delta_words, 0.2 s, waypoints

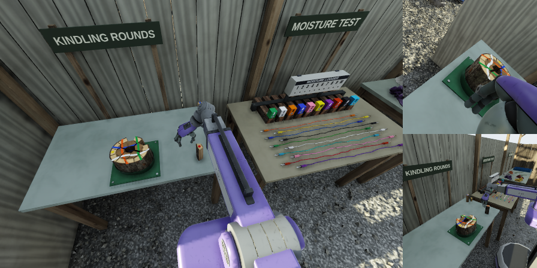R -85 709 532, -3 100 -1, -96 -3 -28, 50, tips 15 15 122, 24 80 123, 6 81 123, -9 31 78, -18 32 70. Base. Head -12 50. Camera 874, 0 77 64, 100 0 0

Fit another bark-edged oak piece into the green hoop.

R right 72 down 2 away 4 tipaway 1 ccw 4 tipright 2 open 1t500500500i500500500m500500500r500499498l500500500 B500499500 E499499
